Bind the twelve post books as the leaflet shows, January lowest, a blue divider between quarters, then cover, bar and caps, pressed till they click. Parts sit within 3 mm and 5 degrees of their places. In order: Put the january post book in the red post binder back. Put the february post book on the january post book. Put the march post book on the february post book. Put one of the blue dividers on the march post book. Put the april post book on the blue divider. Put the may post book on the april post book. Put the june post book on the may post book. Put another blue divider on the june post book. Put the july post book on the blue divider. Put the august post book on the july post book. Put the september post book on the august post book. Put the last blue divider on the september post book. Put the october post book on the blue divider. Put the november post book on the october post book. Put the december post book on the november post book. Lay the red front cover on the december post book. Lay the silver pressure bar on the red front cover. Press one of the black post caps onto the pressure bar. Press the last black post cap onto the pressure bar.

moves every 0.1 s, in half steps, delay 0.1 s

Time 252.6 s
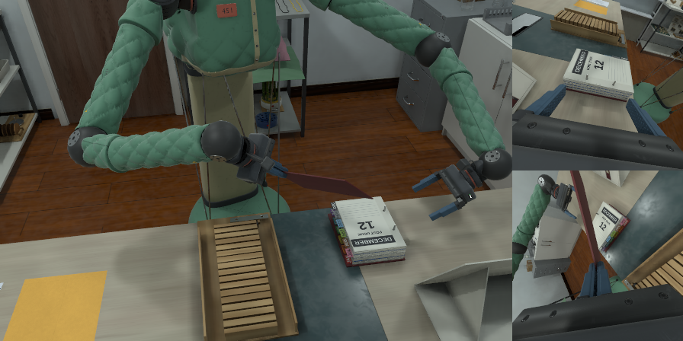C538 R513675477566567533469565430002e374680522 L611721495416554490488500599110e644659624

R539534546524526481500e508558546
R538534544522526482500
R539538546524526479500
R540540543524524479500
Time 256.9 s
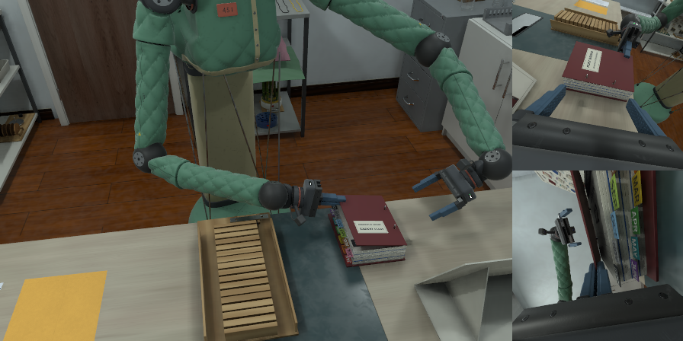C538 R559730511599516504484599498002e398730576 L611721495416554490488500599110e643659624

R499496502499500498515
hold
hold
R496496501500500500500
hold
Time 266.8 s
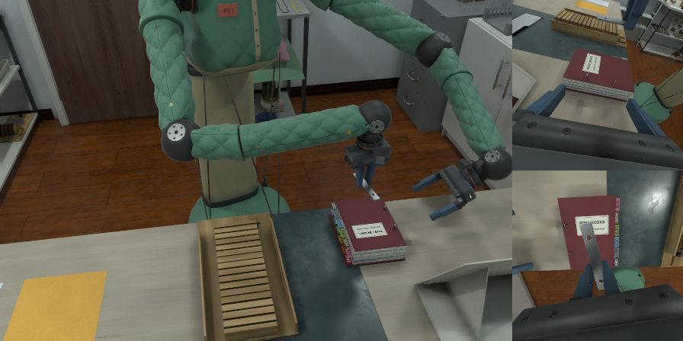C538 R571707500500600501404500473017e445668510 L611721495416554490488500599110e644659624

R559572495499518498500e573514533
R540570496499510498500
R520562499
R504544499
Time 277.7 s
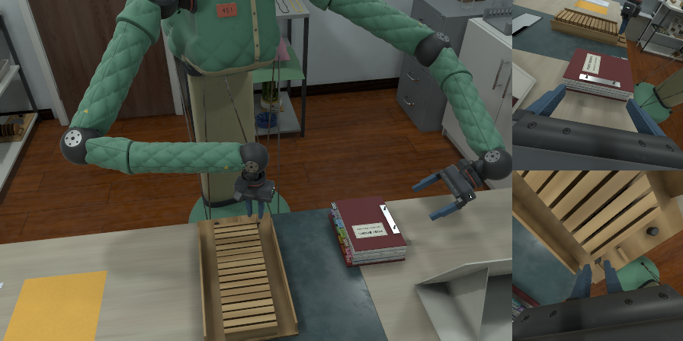C538 R491738504500600500404500529023e367681526 L611721495416554490488500599110e644659624

R498502501499512498500
R496508501500510500500
R498518501
R499526502500502500500
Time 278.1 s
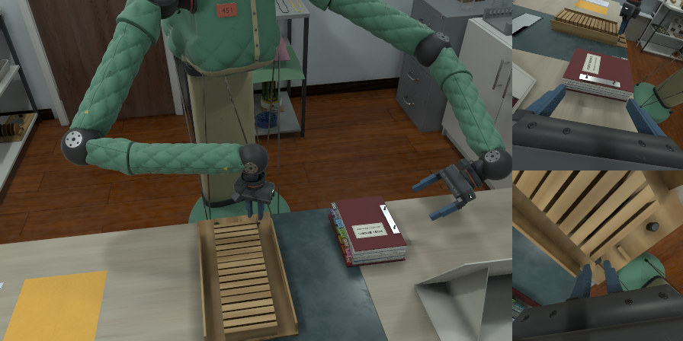C538 R491739504500600500407500536023e367682527 L611721495416554490488500599110e644659624

R499530502
R496532501
R498528501
R498518501
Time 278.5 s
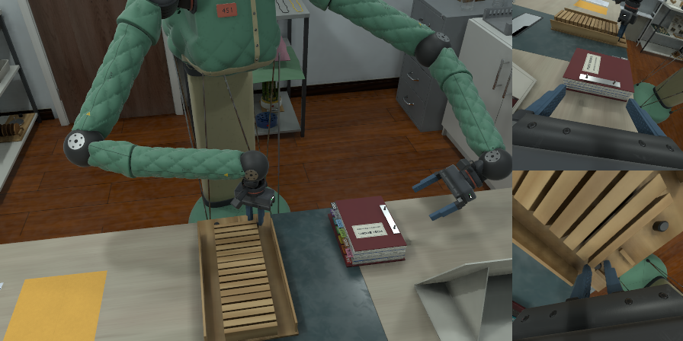C538 R491745504500600500407500537023e367685529 L611721495416554490488500599110e644659624

R499508502
hold
R499500502
hold
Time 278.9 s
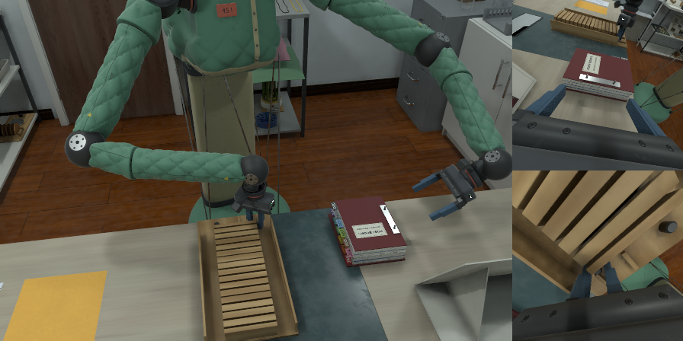C538 R491748504500600500407500537023e367686529 L611721495416554490488500599110e643659624

hold
R498498501500500500477
hold
hold
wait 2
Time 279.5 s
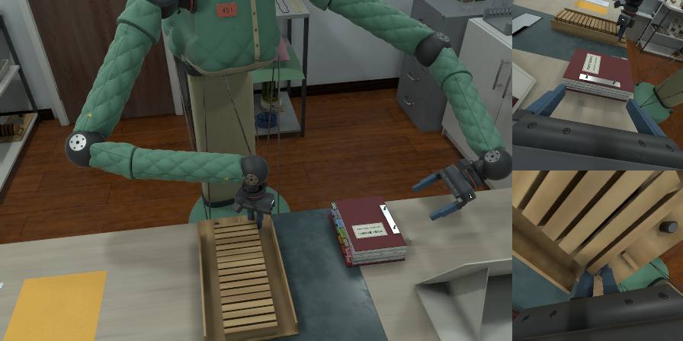C538 R491748504500600500407500537015e367686529 L611721495416554490488500599110e644659624

hold
R498492501e508494492
R498480501
R498460501
R499440502
R504424501
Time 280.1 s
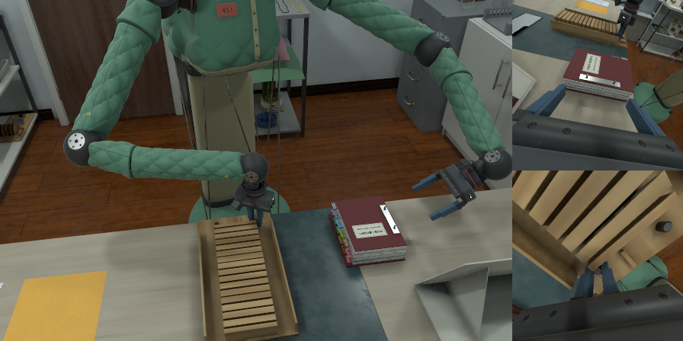C538 R491745504500600500407500537015e367684528 L611721495416554490488500599110e643659624

R514418498500496500500
R533418493500488500500
R553414490500478500500e563474455
R565420489500470500500
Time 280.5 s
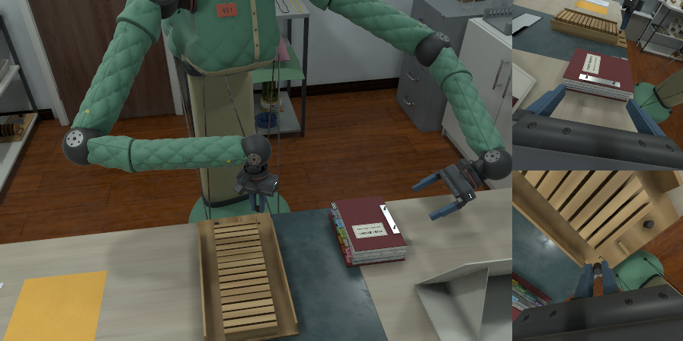C538 R495729504500600500406500534015e370680524 L611721496416554490488500599110e643659624

R567428488500464500500
R565440489500462500500
R560448491500462500500
R553456490500462500500
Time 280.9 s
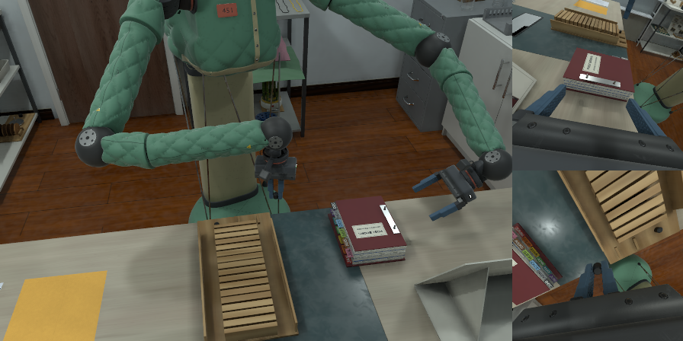C538 R509715501500600500401500510015e384674515 L611721495416554490488500599110e644659624

R553460490499460498500
R551464491499460498500
R550470493500462500500
R550472493500460500500
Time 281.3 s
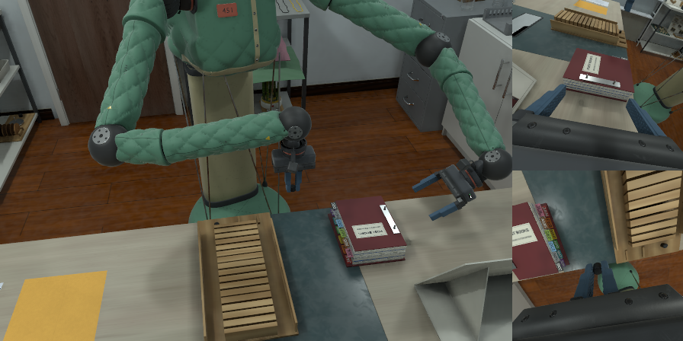C538 R520707499500600500402500483015e395670510 L611721495416554490488500599110e644659624

R549474491500460500500e558472478
R549476491499462498500
R549476489499462498500
R547480492499462498500
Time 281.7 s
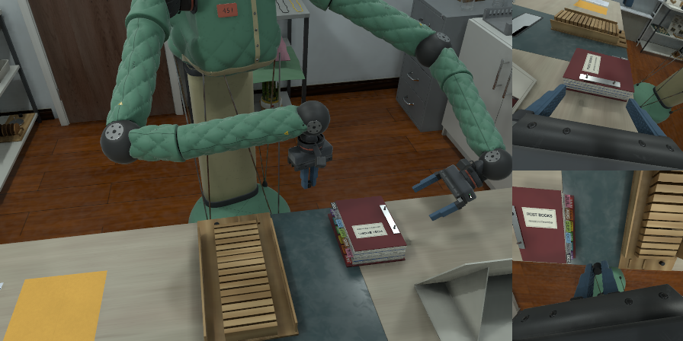C538 R531702497500600500410500456015e406664505 L611721495416554490488500599110e644659624

R547482492498460501500
R548486494498460501500
R550488493500462500500
R549490491500462500500
